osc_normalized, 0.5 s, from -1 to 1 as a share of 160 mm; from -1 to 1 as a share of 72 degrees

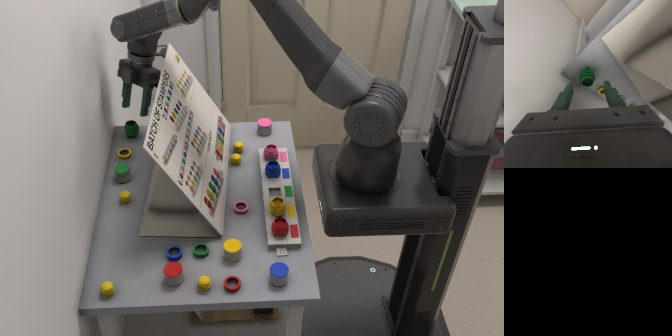R 637 -277 84, 20 25 -95, -77 64 1, 58. Base. Camera 385 1047 1013, -4 -75 -66, -100 5 0

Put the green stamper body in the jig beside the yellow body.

[0.068, 0.076, -0.071, -0.028, 0.025, -0.102, -0.06, 0.000, 0.000, 0.000]
